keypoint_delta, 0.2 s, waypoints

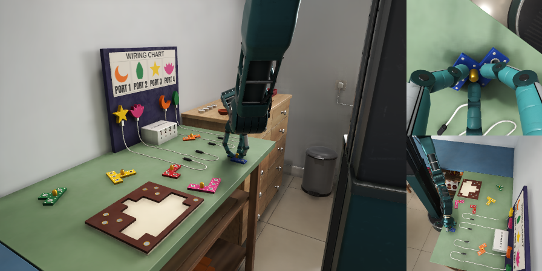R 132 419 993, 0 100 0, -48 0 -88, 20, tips 0 -17 152, 16 9 152, -16 9 152. Base. Camera 444, 0 33 95, 100 0 0

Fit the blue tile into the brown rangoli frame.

R500502500497500495503501506t500504500i497498500m503498500
